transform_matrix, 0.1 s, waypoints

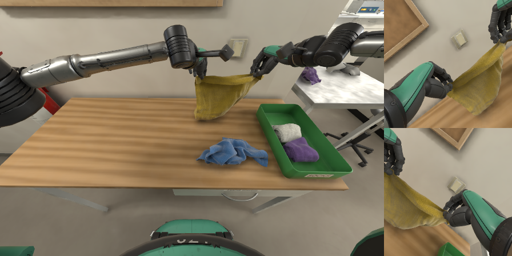R 598 -242 1086, 35 17 -92, 90 21 38, 0, tips 18 45 122, 22 60 126, 4 59 126, -13 53 122, -27 55 109. L 594 -38 1079, 34 -16 -93, -91 20 -37, 0, tips 16 -45 122, 22 -59 126, 4 -57 125, -12 -52 122, -28 -54 109. Base. Head 0 43. Camera 127 0 1316, 66 0 -75, 0 -100 0
right matrix: -0.255 0.901 0.352 0.598 0.964 0.207 0.168 -0.242 0.078 0.382 -0.921 1.086; gripper: 0.000; thumb: 0.018 0.045 0.122; index: 0.022 0.060 0.126; middle: 0.004 0.059 0.126; ring: -0.013 0.053 0.122; little: -0.027 0.055 0.109
left matrix: -0.243 -0.908 0.341 0.594 -0.967 0.199 -0.159 -0.038 0.076 -0.368 -0.927 1.079; gripper: 0.000; thumb: 0.016 -0.045 0.122; index: 0.022 -0.059 0.126; middle: 0.004 -0.057 0.125; ring: -0.012 -0.052 0.122; little: -0.028 -0.054 0.109
base: 0.000 0.000 0.000
head: -0.001 0.751

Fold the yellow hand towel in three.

right matrix: -0.258 0.844 0.470 0.598 0.963 0.187 0.192 -0.216 0.074 0.502 -0.862 1.187; thumb: 0.019 0.064 0.113; index: 0.021 0.044 0.119; middle: 0.004 0.050 0.121; ring: -0.013 0.052 0.122; little: -0.028 0.056 0.109
left matrix: -0.250 -0.855 0.454 0.594 -0.966 0.187 -0.179 -0.012 0.068 -0.483 -0.873 1.181; thumb: 0.019 -0.065 0.113; index: 0.020 -0.041 0.119; middle: 0.005 -0.049 0.122; little: -0.028 -0.053 0.109
base: 0.000 0.001 0.000
head: 0.005 0.749
